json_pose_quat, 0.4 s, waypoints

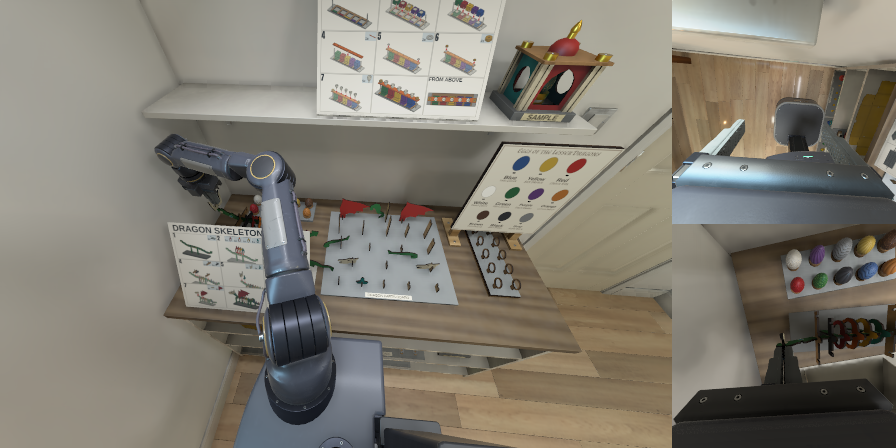R 454 -633 203, -1 -17 -99, -99 11 0, 3. L 409 175 323, 0 0 -100, 0 -100 0, 110. Base. Head -86 49. Camera -22 -79 761, 5 -65 -76, -100 -7 0
{"right": {"position": [0.454, -0.633, 0.203], "rotation": [0.061, 0.666, -0.741, 0.057], "gripper": 0.003}, "left": {"position": [0.409, 0.175, 0.323], "rotation": [0.001, -1.000, 0.000, 0.001], "gripper": 0.110}, "base": [0.000, 0.000, 0.000], "head": [-1.499, 0.864]}

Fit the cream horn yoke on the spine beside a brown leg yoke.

{"right": {"position": [0.454, -0.634, 0.199], "rotation": [0.060, 0.666, -0.741, 0.056], "gripper": 0.000}, "left": {"position": [0.409, 0.176, 0.323], "rotation": [0.000, -1.000, 0.000, 0.000]}, "head": [-1.497, 0.863]}
